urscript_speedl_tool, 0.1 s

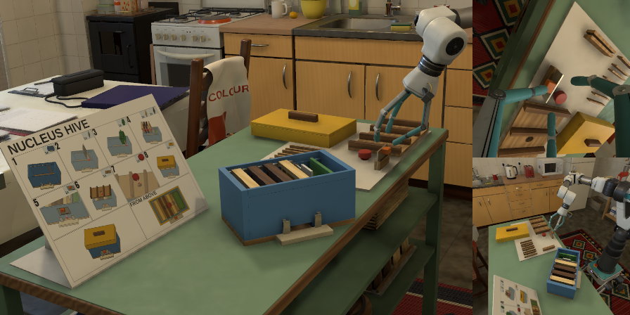R 371 542 1604, -37 90 23, -76 -44 48, 55, tips 0 -13 200, 38 22 200, -38 23 200. Base. Camera 631, -2 34 94, 100 5 0

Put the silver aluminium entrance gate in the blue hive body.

speedl(in_tool([0.002, -0.005, 0.014, 0.00, 0.00, 0.00]), a=5)
rq_move(174)
set_thumb([0.000, -0.051, 0.000])
set_index([-0.029, -0.022, -0.001])
set_middle([0.025, -0.027, 0.000])
set_base([0.000, 0.000, 0.00])
